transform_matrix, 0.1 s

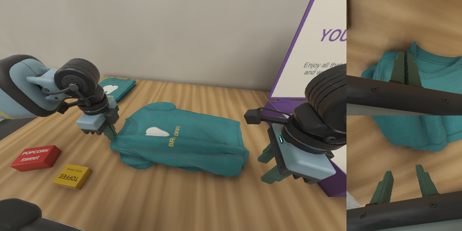R 413 -182 70, 0 0 -100, 99 -16 0, 42. L 444 278 39, 0 1 -100, 100 10 0, 3. Base. Head 12 42. Camera 241 17 360, 73 16 -67, 21 -98 0
right matrix: 0.156 0.988 0.000 0.413 0.988 -0.156 -0.001 -0.182 -0.001 0.000 -1.000 0.070; gripper: 0.042
left matrix: -0.100 0.995 0.002 0.444 0.995 0.100 0.006 0.278 0.005 0.003 -1.000 0.039; gripper: 0.003
base: 0.000 0.000 0.000
head: 0.211 0.733

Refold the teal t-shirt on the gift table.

right matrix: 0.216 0.976 0.000 0.420 0.976 -0.216 -0.001 -0.177 -0.001 0.000 -1.000 0.068; gripper: 0.039
left matrix: -0.099 0.995 0.002 0.444 0.995 0.099 0.006 0.278 0.005 0.002 -1.000 0.039; gripper: 0.000
